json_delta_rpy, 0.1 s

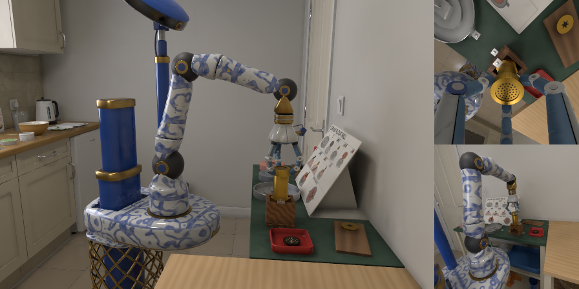R 440 86 177, 0 0 -100, 52 -86 0, 50, tips 0 -32 146, 29 17 146, -30 17 146. Base. Camera 716 -934 468, -44 88 -20, 89 45 0

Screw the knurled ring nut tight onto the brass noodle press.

{"arm": {"position": {"x": 0.4, "y": 0.1, "z": -0.1}, "rotation": {"roll": 0.1, "pitch": 0.0, "yaw": -11.7}, "grip": 0.25}}
